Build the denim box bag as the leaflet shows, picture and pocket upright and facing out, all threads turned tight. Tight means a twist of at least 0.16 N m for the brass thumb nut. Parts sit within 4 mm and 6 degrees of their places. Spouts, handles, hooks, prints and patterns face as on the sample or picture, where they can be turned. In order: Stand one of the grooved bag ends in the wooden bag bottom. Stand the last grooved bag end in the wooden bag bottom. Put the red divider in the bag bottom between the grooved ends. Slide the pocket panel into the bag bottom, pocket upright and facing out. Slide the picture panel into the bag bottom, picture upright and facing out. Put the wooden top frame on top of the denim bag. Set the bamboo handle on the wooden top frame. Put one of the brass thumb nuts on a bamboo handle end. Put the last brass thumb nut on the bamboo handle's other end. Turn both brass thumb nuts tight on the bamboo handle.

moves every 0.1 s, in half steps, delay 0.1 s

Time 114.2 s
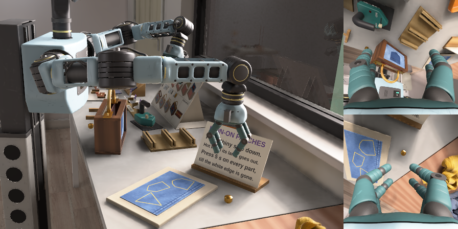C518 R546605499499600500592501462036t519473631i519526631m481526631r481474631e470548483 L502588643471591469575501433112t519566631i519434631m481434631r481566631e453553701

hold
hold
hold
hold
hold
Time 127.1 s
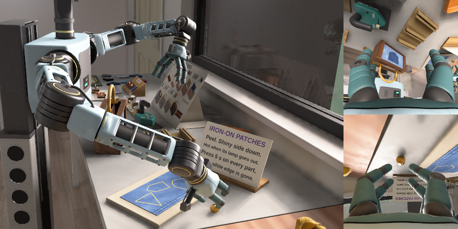C518 R533635487540574554419500559028t519477631i519521630m481522630r481478630e440565461 L501588643472591469575500434112t519566631i519434631m481434631r481566631e453553701

R515528522500502500500t500499501i500503501m500502501r500498501
R513526520
R511524519t500496501
R510522518
R506514513
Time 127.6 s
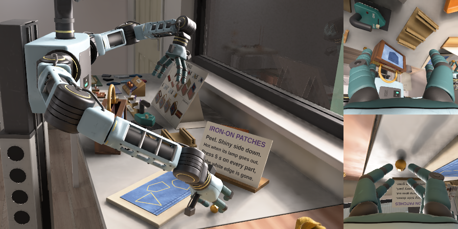C518 R536640491540574554420500560031t519476631i519523631m481523631r481477631e444566462 L501588643472591469575500434112t519566631i519434631m481434631r481566631e453553701

Rm500501500
hold
Rt500505500i500494500m500495500r500505500
hold
Rt500505500m500495500
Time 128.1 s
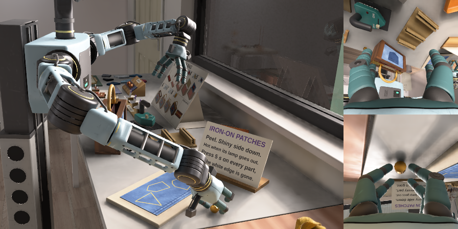C518 R536641492540574554420500560025t519479631i519520631m481521631r481479631e445567463 L501588643472591469575500434112t519566631i519434631m481434631r481566631e453553701

Rt500505500i500495500m500495500r500505500
Rt500504499i500493498m500493498r500506498
Rt500516493i500475488m500476489r500524489
R499496502t500526486i500461475m500463477r500536477
R499482502i500463476m500470480r500531480
